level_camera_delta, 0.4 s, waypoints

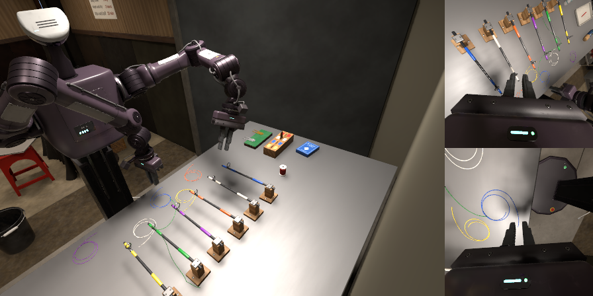R -338 639 727, 0 100 0, -86 0 52, 14. L -40 486 713, -28 86 -42, -90 -39 -20, 14. Base. Camera 1545, -5 57 82, 100 9 0

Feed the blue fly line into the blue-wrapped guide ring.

R495531493499488500500 L499500500 B500500500
